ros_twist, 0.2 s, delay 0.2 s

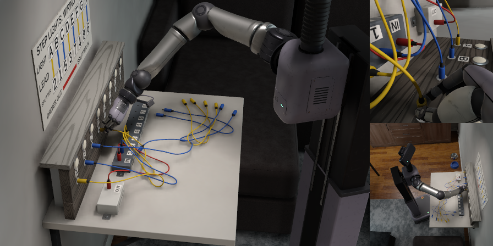R 594 -290 106, 58 -23 -78, 38 93 0, 1, tips 11 29 105, 14 47 106, 5 38 53, -8 36 47. Base. Camera 782 1289 1213, -23 -79 -57, -96 27 2

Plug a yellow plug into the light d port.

twist: {linear: {x: 0.020, y: -0.009, z: 0.004}, angular: {x: 0.00, y: 0.00, z: 0.00}}
gripper: {position: 0.000}
thumb: {thumb_x: 0.000, thumb_y: 0.000, thumb_z: 0.000}
index: {index_x: 0.000, index_y: 0.000, index_z: 0.000}
middle: {middle_x: 0.000, middle_y: 0.000, middle_z: 0.000}
ring: {ring_x: 0.000, ring_y: 0.000, ring_z: 0.000}
cmd_vel: {linear: {x: 0.000, y: 0.000}, angular: {z: 0.00}}
